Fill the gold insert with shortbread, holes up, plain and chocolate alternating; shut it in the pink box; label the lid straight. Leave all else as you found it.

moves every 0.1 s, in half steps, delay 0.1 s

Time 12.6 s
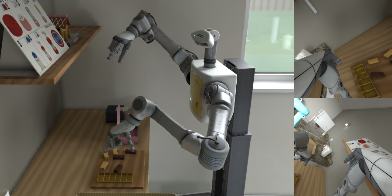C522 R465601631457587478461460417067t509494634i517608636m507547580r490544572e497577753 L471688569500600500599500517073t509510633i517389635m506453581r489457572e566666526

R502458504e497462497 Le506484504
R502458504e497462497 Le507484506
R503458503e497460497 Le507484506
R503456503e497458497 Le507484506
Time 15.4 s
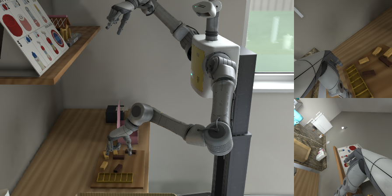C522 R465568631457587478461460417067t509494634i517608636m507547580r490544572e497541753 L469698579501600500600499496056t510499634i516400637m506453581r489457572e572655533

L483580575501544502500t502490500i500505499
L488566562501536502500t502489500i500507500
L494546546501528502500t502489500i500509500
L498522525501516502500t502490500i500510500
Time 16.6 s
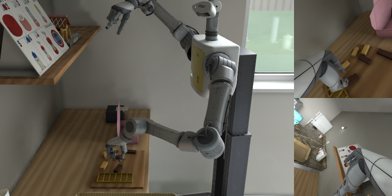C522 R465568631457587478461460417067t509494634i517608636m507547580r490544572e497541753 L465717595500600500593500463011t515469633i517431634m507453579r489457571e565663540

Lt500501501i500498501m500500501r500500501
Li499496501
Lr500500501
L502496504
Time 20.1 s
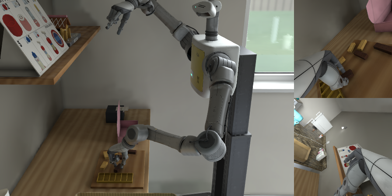C522 R465568631457587478461460417067t509494634i517608636m507547580r490544572e497541753 L467725595500600500593500464007t516466634i517433635m507452571r489456563e567668543

L538466463498478514500
L557484442496468521500t501489497m500499498r500498499
R505496502 L568496431494462527500
L562500437493464525500
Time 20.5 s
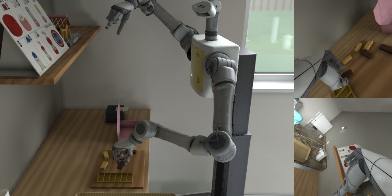C522 R465568632457587478461460417067t509494634i517608636m507547580r490544572e497541753 L473718587490599498597509478007t516466634i517433635m507452568r489454561e581669541

L544500456496474519500
L523502477496486511500
hold
hold
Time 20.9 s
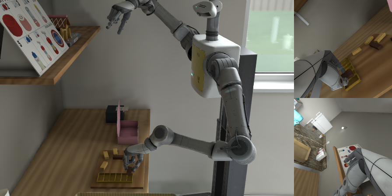C522 R465568631457587478461460417067t509494634i517608636m507547580r490544572e497542753 L482718577477597492597523497007t516466634i517433635m507451568r489453560e599675546

hold
hold
hold
hold
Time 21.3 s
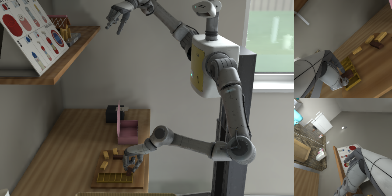C522 R465568631457587478461460417067t509494634i517608636m507547580r490544572e497541753 L482718576477597491597522497007t516466634i517433635m507451568r489453560e600675546

hold
hold
L501508502504496500500
L503516501507492501500
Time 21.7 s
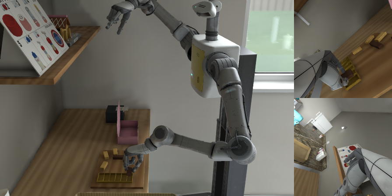C522 R465568631457587478461460417067t509494634i517608636m507547580r490544572e497541753 L482718576477597491597522497007t516466634i517433635m507451568r489453560e600675546

L503518503
L502516504
L501512502
L502510504
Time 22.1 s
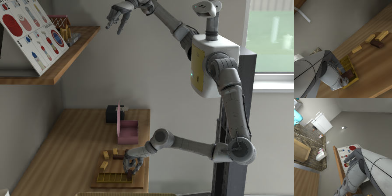C522 R465568631457587478461460417067t509494634i517608636m507547580r490544572e497541753 L482722577477597494597523501007t516466634i517433635m507451568r489453560e601678549

L503506507e496502502
L502500510e496500500
L502498504509500500500
L502500499515498500500
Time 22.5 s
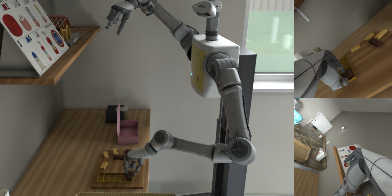C522 R465568631457587478461460417067t509494634i517608636m507547580r490544572e497541753 L482724577477597493597523501007t516466634i517433635m507451568r489453560e601679550

L507502497513498501500
L511500500506500499500t501492498i501508498
L504502500501500493500t500497499i500503499
L496502502501500487500t500501500i500499500
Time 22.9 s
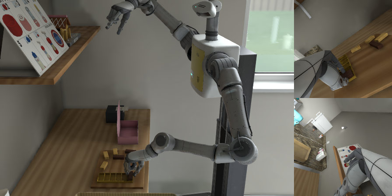C522 R465568631457587478461460417067t509494634i517608636m507547580r490544572e497541753 L483724577478597502597522504008t516466634i517433635m507451568r489453560e603677549

L496500502500500489500
Lt500501500i500499500
Li500499500
Lt500503500i500497500
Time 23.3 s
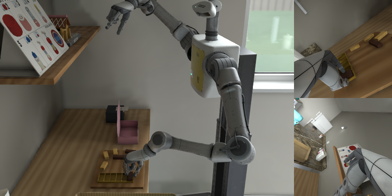C522 R465568631457587478461460417067t509494634i517608636m507547580r490544572e497541753 L483725577484599502599516504010t516468634i517431635m507451568r489453560e599676546

Lt499504500i500497500
Li500497500m500501505r500502504
L501494502m500501506r500503507
L499474503i499499500m500500506r500503507
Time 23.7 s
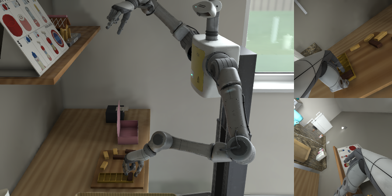C522 R465568631457587478461460417067t509494634i517608636m507547580r490544572e497541753 L483725577484599502599516504015t515472634i517428635m507452569r489454561e599675546

L494456507499502498500i499499500m500499505r500501506
L468460525498508496500r500500504
L437476545499514492500r500500503
L414488558497516488500m500500502
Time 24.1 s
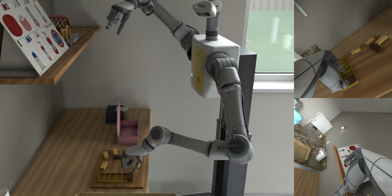C522 R465568631457587478461460417067t509494634i517608636m507547580r490544572e497541753 L480719579485599502599515501017t515472634i516426635m507452576r489456570e594673544

L402492565497518488500
L399494569497520488500m500500502
L407494566497520488500
L426492555498516490500m500501502
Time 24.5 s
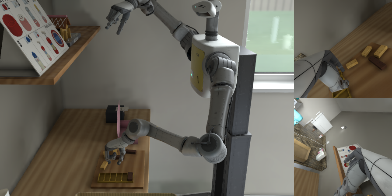C522 R465568631457587478461460417067t509494634i517608636m507547580r490544572e497541753 L460718592495600501599505488017t515472634i516426636m507452578r489457571e566673547

L447494539498510495500
L472494521
L494496507500502500500
hold
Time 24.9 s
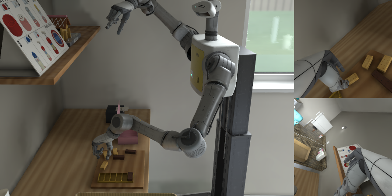C522 R465568632457587478461460417067t509494634i517608636m507547580r490544572e497541753 L447717601500600499598499479016t515472634i516426636m507453580r489457571e549671553

L503498501
hold
hold
hold
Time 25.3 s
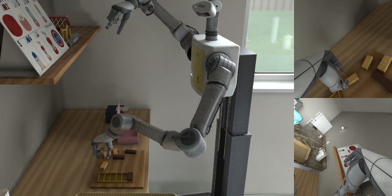C522 R465568631457587478461460417067t509494634i517608636m507547580r490544572e497541753 L447717601500600500598500479016t515472634i516426636m507453580r489457571e549670553

hold
hold
L505520502501498502500
L506540504
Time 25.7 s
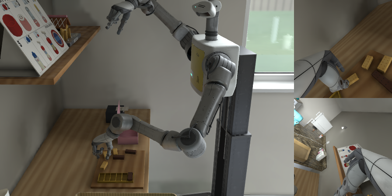C522 R465568631457587478461460417067t509494634i517608636m507547580r490544572e497541753 L447717601500600500598500479016t515472634i516426636m507453580r489457571e549670553

L506546504500498500500
L503540503
L502522504
hold
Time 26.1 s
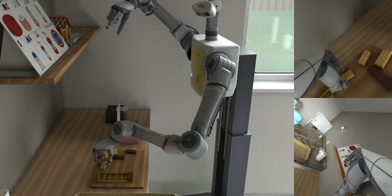C522 R465568631457587478461460417067t509494634i517608636m507547580r490544572e497541753 L448727601500600500598500480016t515472634i516426636m507453580r489457571e552675556

L503498501
Lt500499500i500502500
Lt501495500i500505500
Li500505500
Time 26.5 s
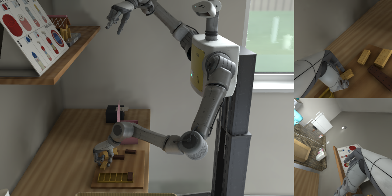C522 R465568631457587478461460417067t509494634i517608636m507547580r490544572e497541753 L448727601500600500598500480015t515472634i516427636m507453580r489457571e552675556

Li500506500
Lt500497500i500505500
Lt500501500i500502500
Lt500496499i501505498m500500499r500500499
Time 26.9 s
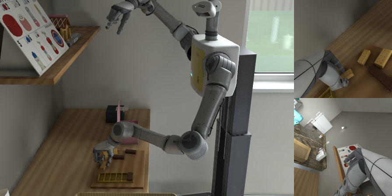C522 R465568631457587478461460417067t509494634i517608636m507547580r490544572e497541753 L448727601500600500598500480009t516468634i516432636m507453580r489457571e552675556

Lt501491498i502509497m500500497r500500497
Lt501488497i502510497m500500496
Lt501488496r500500497
Lt501488497i501510497m500500497r500500497
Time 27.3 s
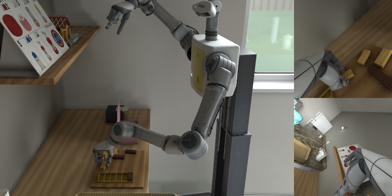C522 R465568631457587478461460417067t509494634i517608636m507547580r490544572e497541753 L448727601500600500598500480007t516467634i517433635m507453577r489457568e552675556

Lt501489497i501511497m500500497r500500497
Lt501489498m500500497r500500497
L501494502t501489497m500500497r500499497
L501472502e491486491
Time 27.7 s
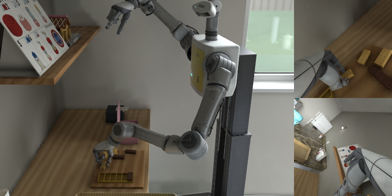C522 R465568631457587478461460417067t509494634i517608636m507547580r490544572e497541753 L448727601500600500598500480007t516466634i517433635m507453573r489456565e552675556

L505452498499498503500t501489497m500500497r500499497e494480481
L521456473497494508500e524488474
L537470446496488515500t501489497m500500497r500499498
L553486422495480522500
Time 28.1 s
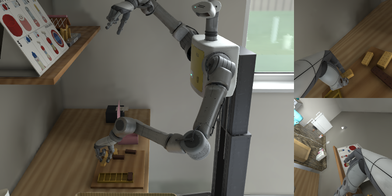C522 R465568632457587478461460417067t509494634i517608636m507547580r490544572e497541753 L450719597496600499599504484007t516466634i517433636m507453570r489455561e554673552

L561496410493478525500t501489497m500499498r500498499
L555500421493482523500
L540502443495486518500
L522502471497492508500
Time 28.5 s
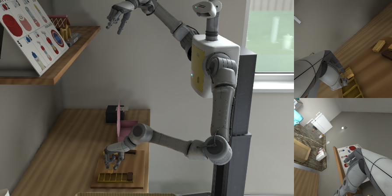C522 R465568631457587478461460417067t509494634i517608636m507547580r490544572e497541753 L461718580479598493598520497007t516466634i517433636m507452568r489453560e575676547

hold
L500500500
L501498502498500501500
hold
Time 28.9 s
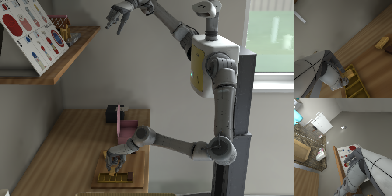C522 R465568632457587478461460417067t509494634i517608636m507547580r490544572e497542753 L462719577478597492598522499007t516466634i517433636m507452568r489453560e580677548

hold
hold
hold
hold
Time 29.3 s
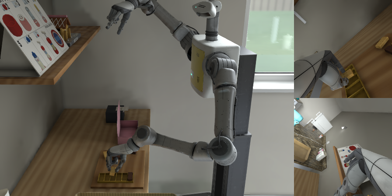C522 R465568631457587478461460417067t509494634i517608636m507547580r490544572e497541753 L462718577477597491597523499007t516466634i517433636m507452568r489453560e580677548

L501498502
L501500502
L503506501504498500500
L504514500507498501500
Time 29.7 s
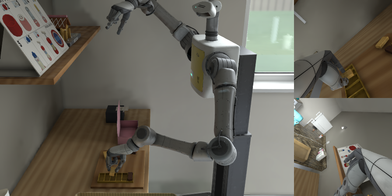C522 R465568631457587478461460417067t509494634i517608636m507547580r490544572e497541753 L462719577477597492597523499007t516466634i517433636m507452568r489453560e580677548

L503518501
L501518502
L501514502
L502508504
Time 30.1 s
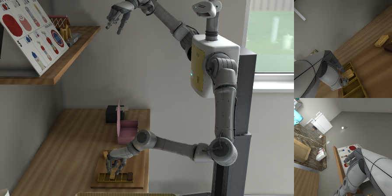C522 R465568631457587478461460417067t509494634i517608636m507547580r490544572e497541753 L462723577477597494597523501007t516466634i517433636m507452568r489453560e581679549

L503504507
L502500510503500501500
L502500504509500500500
L503500497515500500500
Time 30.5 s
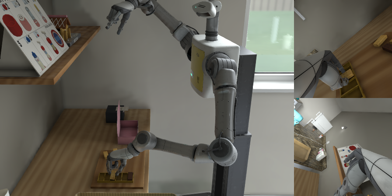C522 R465568631457587478461460417067t509494634i517608636m507547580r490544572e497541753 L462724578477597496597523501007t516466634i517433636m507452568r489453560e582680550

L507500497513500501500
L509500500506500499500t501492498i501508498
L503502503501500493500t500497499i500503499
L499504503501500487500t500501500i500499500
